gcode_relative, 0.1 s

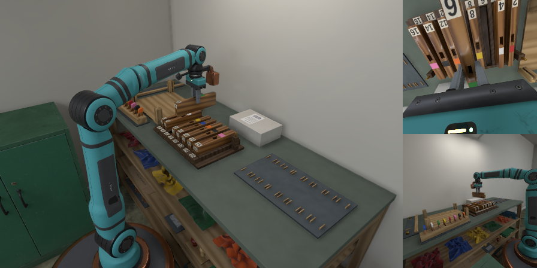R 604 208 1082, 0 -1 -100, -6 100 -1, 24. Base. Camera -12 -847 1610, 45 73 -51, 85 -53 -1

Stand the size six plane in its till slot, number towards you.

G91 G1 X-3.3 Y16.8 Z-14.4 A0.0 B0.0 C0.0 S0.0
